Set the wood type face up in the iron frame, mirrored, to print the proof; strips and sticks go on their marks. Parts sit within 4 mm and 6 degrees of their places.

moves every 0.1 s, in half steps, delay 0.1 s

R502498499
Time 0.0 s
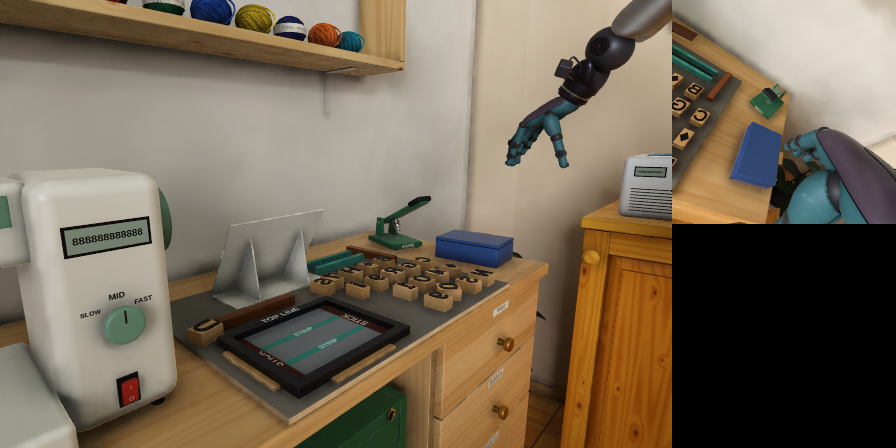C512 R604514471500600500443500582096t515488623i521606624m504606625r487607622l472604602e660405394

B501503501
B502511503
B504521507
R498500497 B506532510
B507542513
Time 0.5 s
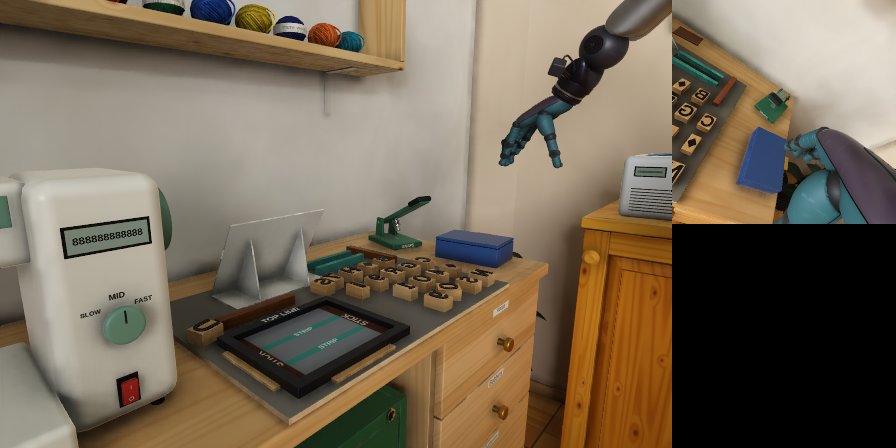C512 R595513466500600500442500581096t515488623i521606624m504606625r487607622l472604602e652405390

B509550516
B510556518
B511560520
B511564521
B511566521
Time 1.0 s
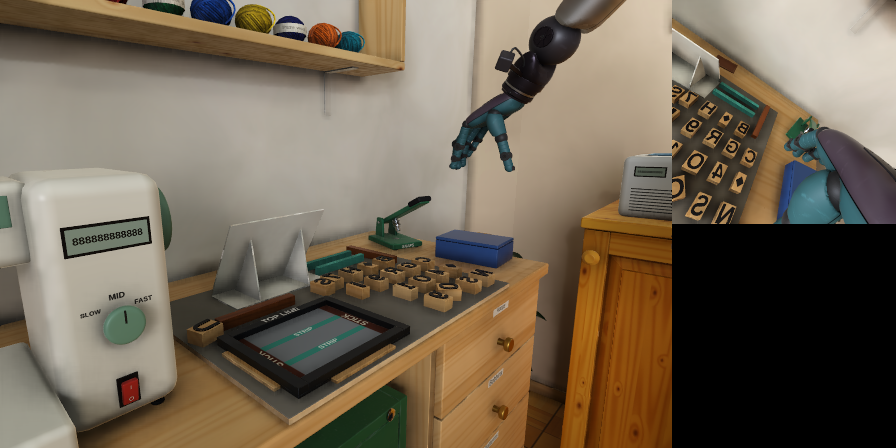C512 R560514446500600500436500577096t515488623i521606624m504606625r487607622l472604602e623405375

B511565520
B510563520
B510559519
B509554518
B508547515
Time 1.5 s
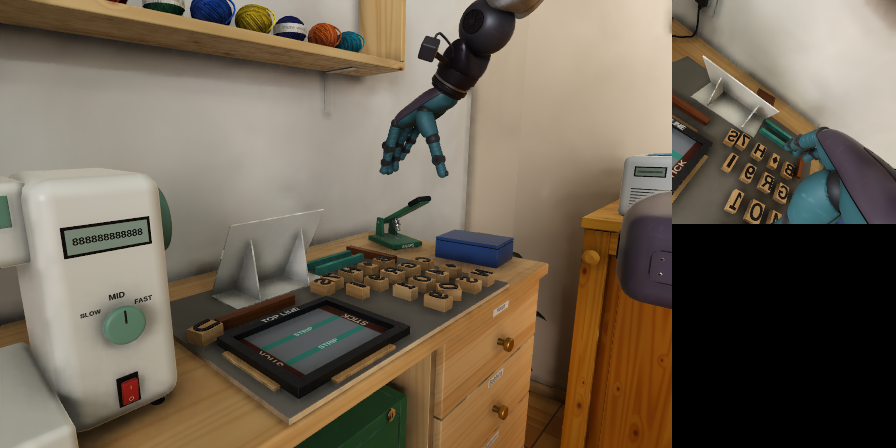C512 R524514422501600500431500572096t515488623i521606624m504606625r487607622l472604602e592405356

B507538512
B506529509
B504519507
B502509503
hold
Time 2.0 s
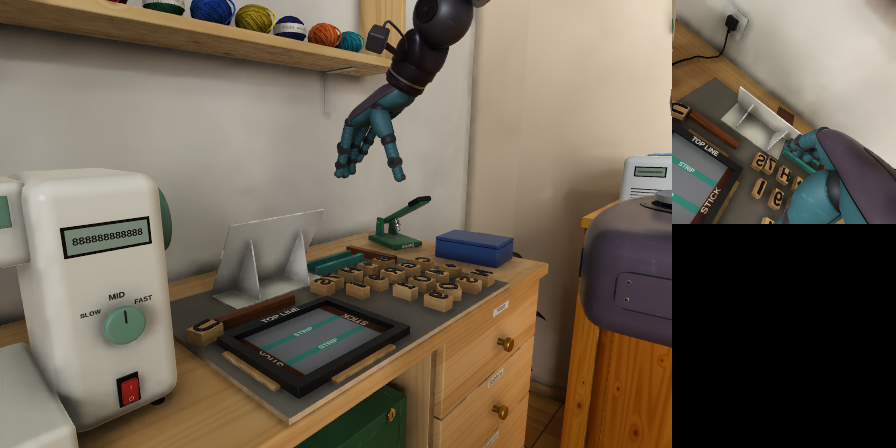C512 R509514411501600500428500570096t515488623i521606624m504606625r487607622l472604602e580405347

hold
hold
hold
hold
hold
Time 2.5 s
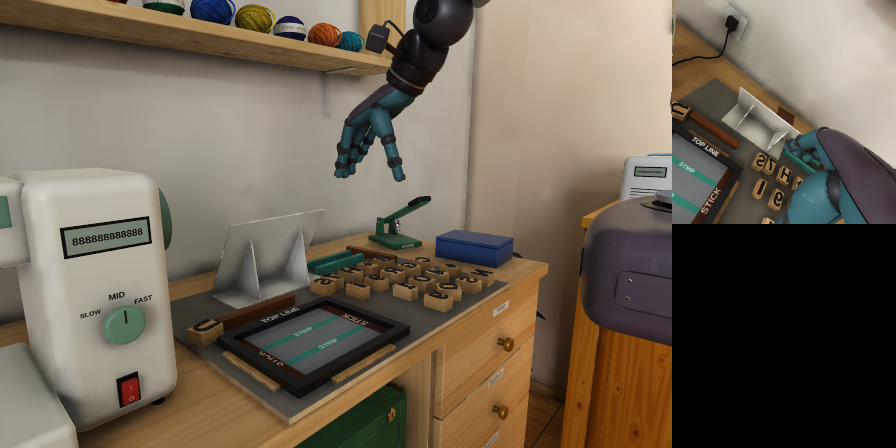C512 R510514412500600500429500570096t515488623i521606624m504606625r487607622l472604602e580405348

Ri501500500m501500500r500484501l500495502
Ri502500500r500456492l502471507
Ri502500500m502500500r502439465l506443491
Rr503455448l507443463
Rl504470455
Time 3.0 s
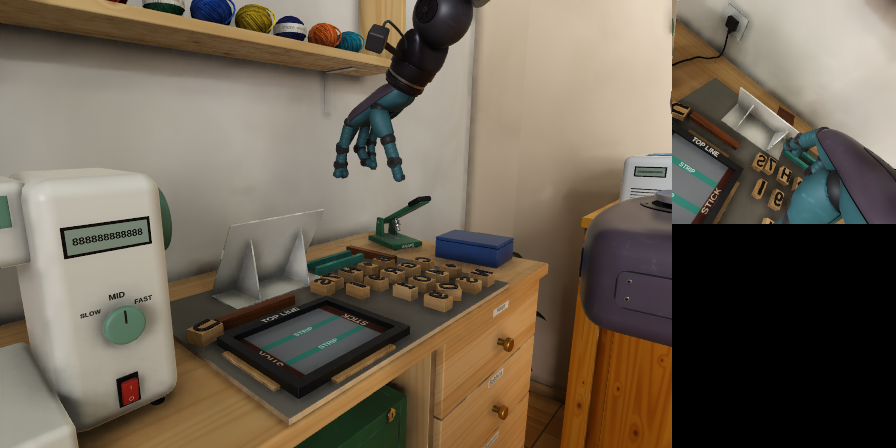C512 R510514412500600500429500570096t515488623i523605624m506606625r489542587l478545592e580405347

Rl500494469
Rl500500491
Rt500503501i500496501m500496500r500500496l501500496
R489512500t500512501i500485501m500488500
R472528501m500488500
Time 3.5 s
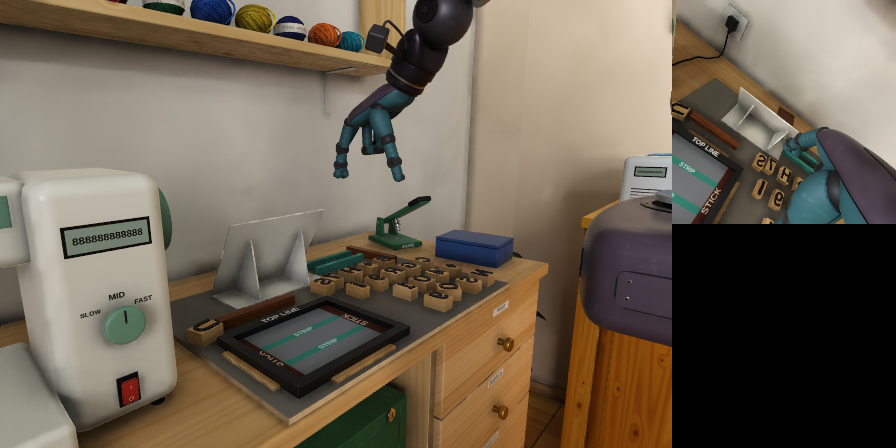C512 R510514412500600500429500570092t515492624i523598626m506601625r490540567l479539561e579405348

R449548502t500512500i501489500m500488500
R432562503t500511500i501489500m500488500
R420574502t500513500i500489500m500488500
R415580504t500513500i500489500m500488500
R412582503t500511500i500488500m500488500
